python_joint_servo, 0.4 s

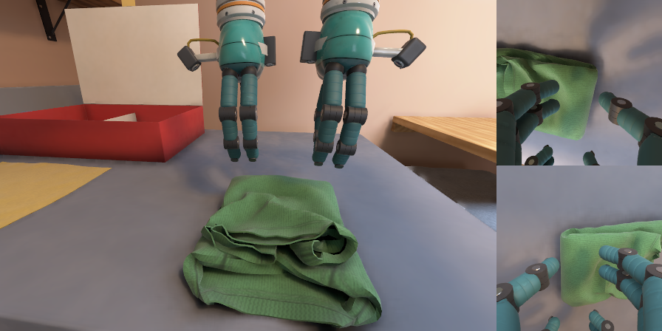R joints 131 48 -106 96 -58 68 63, 467 -48 882, -17 7 -98, -99 -1 17, 42, tips 0 -30 145, 12 29 147, -12 29 146. L joints 121 49 -93 94 -67 76 66, 479 55 879, -16 -7 -98, 99 -1 -16, 42, tips 0 30 146, 12 -29 147, -12 -29 147. Torso joints 402. Base. Head 8 22. Camera 190 13 967, 92 13 -37, 14 -99 0
right.servo_j([2.282, 0.831, -1.850, 1.674, -1.014, 1.179, 1.103])
right.gripper.move(0.042)
right.move_thumb(0.000, -0.030, 0.145)
right.move_index(0.012, 0.029, 0.147)
right.move_middle(-0.012, 0.029, 0.146)
left.servo_j([2.109, 0.860, -1.618, 1.645, -1.174, 1.330, 1.146])
left.gripper.move(0.042)
left.move_thumb(0.000, 0.030, 0.146)
left.move_index(0.012, -0.029, 0.147)
left.move_middle(-0.012, -0.029, 0.147)
torso.move(0.402)
base.move(0.000, 0.000, 0.000)
head.move(0.138, 0.384)

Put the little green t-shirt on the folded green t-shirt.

right.servo_j([2.251, 0.806, -1.865, 1.651, -1.036, 1.147, 1.096])
left.servo_j([2.074, 0.839, -1.632, 1.621, -1.198, 1.303, 1.133])
